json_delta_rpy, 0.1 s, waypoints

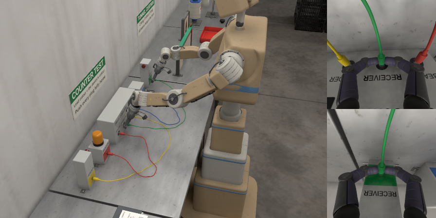R 562 -325 43, 39 0 -92, -1 100 0, 8, tips 0 -13 129, 0 12 130. L 570 185 44, 39 -1 -92, 2 100 0, 8, tips 0 13 129, 0 -12 130. Base. Camera -50 1618 1289, 22 -78 -59, -97 -26 -1

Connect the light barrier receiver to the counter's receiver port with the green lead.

{"right": {"position": {"x": 10.9, "y": -0.1, "z": 4.4}, "rotation": {"roll": 0.1, "pitch": -0.5, "yaw": 0.0}, "grip": 0.00, "thumb": {"thumb_x": 0.0, "thumb_y": 20.7, "thumb_z": -15.1}, "index": {"index_x": 0.0, "index_y": -31.2, "index_z": -26.0}}, "left": {"position": {"x": 8.4, "y": -0.7, "z": 3.8}, "rotation": {"roll": -0.2, "pitch": -0.3, "yaw": 0.6}, "grip": 0.00, "thumb": {"thumb_x": 0.0, "thumb_y": -20.6, "thumb_z": -15.2}, "index": {"index_x": 0.0, "index_y": 31.3, "index_z": -26.2}}, "base": {"forward": -0.1, "left": -0.6, "turn_left": 0.0}}
